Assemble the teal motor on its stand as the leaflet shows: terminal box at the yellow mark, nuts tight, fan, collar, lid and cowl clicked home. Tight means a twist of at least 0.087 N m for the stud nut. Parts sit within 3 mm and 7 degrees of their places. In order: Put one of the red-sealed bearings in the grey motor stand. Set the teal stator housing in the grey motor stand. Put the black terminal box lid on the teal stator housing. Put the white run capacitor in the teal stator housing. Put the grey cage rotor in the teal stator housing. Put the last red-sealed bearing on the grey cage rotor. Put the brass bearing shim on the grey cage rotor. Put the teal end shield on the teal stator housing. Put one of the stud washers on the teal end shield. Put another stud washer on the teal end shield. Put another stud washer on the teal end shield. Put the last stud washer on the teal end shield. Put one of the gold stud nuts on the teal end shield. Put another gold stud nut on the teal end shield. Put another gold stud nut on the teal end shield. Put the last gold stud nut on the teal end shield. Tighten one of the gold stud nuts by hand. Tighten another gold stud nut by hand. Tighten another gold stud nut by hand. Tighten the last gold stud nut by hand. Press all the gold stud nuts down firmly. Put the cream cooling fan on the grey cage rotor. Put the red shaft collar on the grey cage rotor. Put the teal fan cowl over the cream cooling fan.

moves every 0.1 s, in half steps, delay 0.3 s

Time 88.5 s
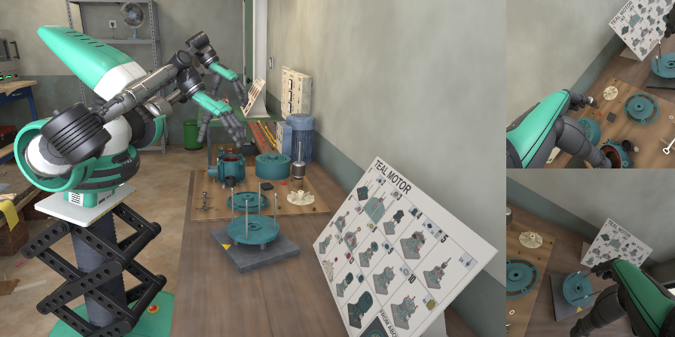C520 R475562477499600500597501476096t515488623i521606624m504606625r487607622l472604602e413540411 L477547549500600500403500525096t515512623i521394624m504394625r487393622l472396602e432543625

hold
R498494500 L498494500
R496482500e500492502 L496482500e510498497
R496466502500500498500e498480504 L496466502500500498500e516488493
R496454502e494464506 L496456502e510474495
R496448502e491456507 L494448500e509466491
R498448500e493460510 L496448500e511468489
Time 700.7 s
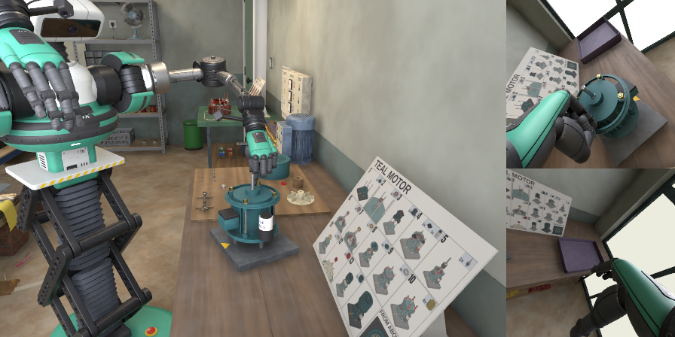C520 R418527389500600501580501440096t515488623i521606624m504606625r487607622l472604602e327517381 L501589474499600500471499596000t521456580i517451625m506456574r490460566l478462559e464525574

L529500514
Li497497501
L529502514i498499500
hold
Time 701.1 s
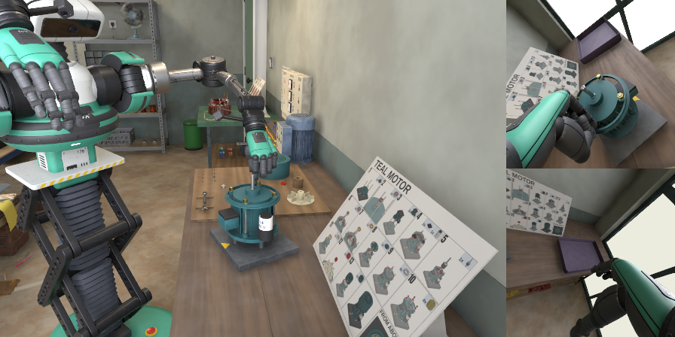C520 R418527389500600501580501440096t515488623i521606624m504606625r487607622l472604602e327517381 L501589474499600501471499596000t521456580i517451625m506456574r490460566l478462559e464525574

Li498500500
hold
Li498500500
Li498498500
Li498499500
L527500518
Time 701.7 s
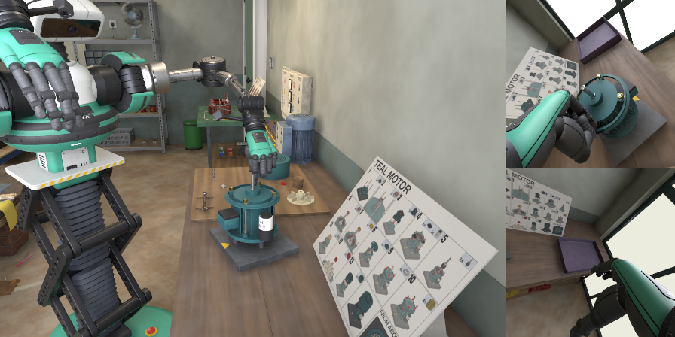C520 R418527389500600501580501440096t515488623i521606624m504606625r487607622l472604602e327517381 L501589475499600500471499596000t521456580i517451625m506456574r490460566l478462559e464525574

L527498520i498497500
L525498522i498498500
L525498522
L513500515i499498501
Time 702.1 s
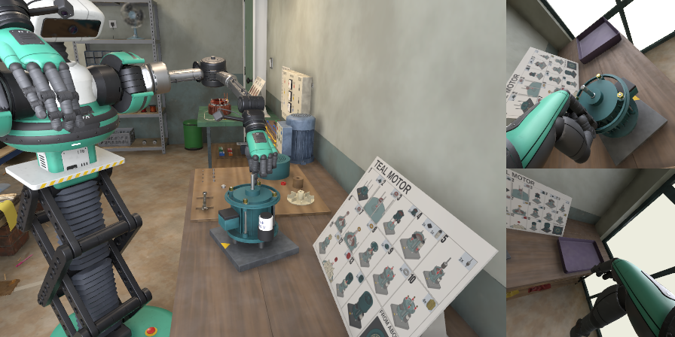C520 R418527389500600501580501440096t515488623i521606624m504606625r487607622l472604602e327517381 L501589475499600501471499596000t521456580i517451625m506456574r490460566l478462559e464525574

L499500508500500500500i499498501
L491496509i500499500
L489494513i500501500
L487494511
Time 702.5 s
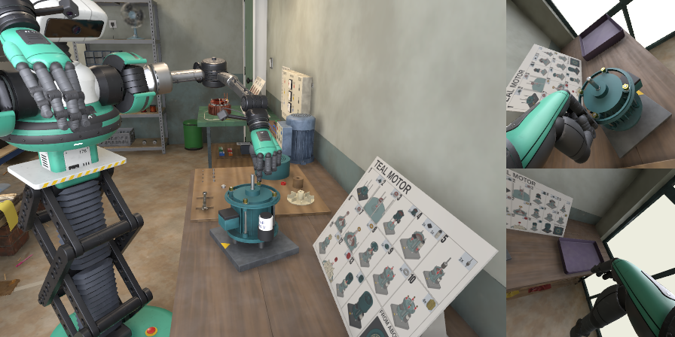C520 R420527390499600500580501440096t515488623i521606624m504606625r487607622l472604602e327517381 L505589479500600500469500595000t521456580i517453624m506456574r490460566l478462559e463525576

L490494505
L502494498
L513496493e507490488
L511498493
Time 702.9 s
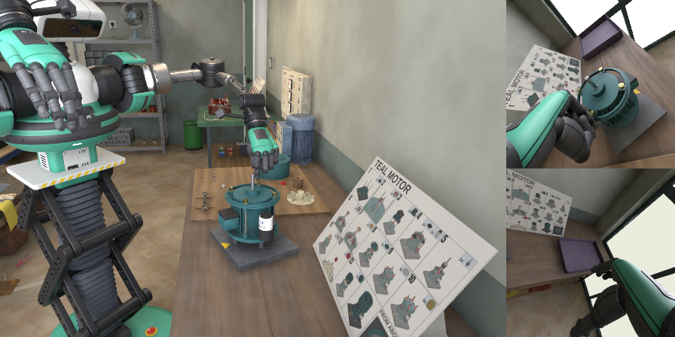C520 R419527389499600501580501440096t515488623i521606624m504606625r487607622l472604602e327517381 L502588481500600501469500595000t521456580i517453624m506456574r490460566l478462559e462526579

hold
hold
hold
L496500500500512500500
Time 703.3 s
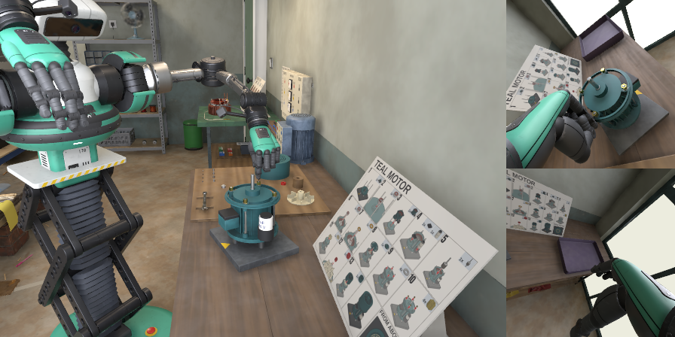C520 R419527390499600500580501440096t515488623i521606624m504606625r487607622l472604602e327516381 L504587480500600500469500595000t521456580i517452625m506456574r490460566l478462559e462524578

L492502497498524500500
L490504495498528500500
L490502495500526500500
L490502497500526500500
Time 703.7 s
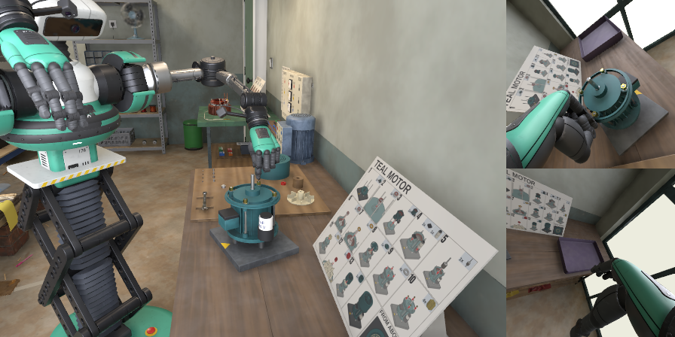C520 R419527390499600500580501440096t515488623i521606624m504606625r487607622l472604602e327516381 L504587480500600501473499596000t521456580i517452625m506456574r490460566l478462559e462525577

L490502497500526500500
L491502485500516500500
L496504474
L498504476
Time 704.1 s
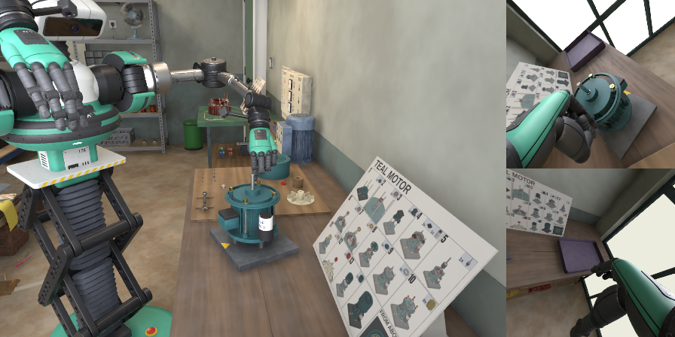C520 R419527390499600501580501440096t515488623i521606624m504606625r487607622l472604602e327516381 L501588479500600500493500600000t521456580i517452625m506456574r490460566l478462559e463526576

L499502484
hold
hold
hold
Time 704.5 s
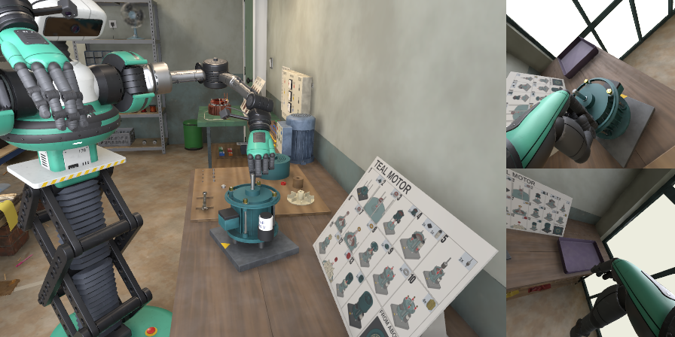C520 R419527390499600500580501440096t515488623i521606624m504606625r487607622l472604602e327516381 L500589474500600500500500600000t521456580i517452625m506456574r490460566l478462559e465526572

L524500500e505496490
L544500499e509496479
L538500501i500501500e507502484
L536500506e502496494
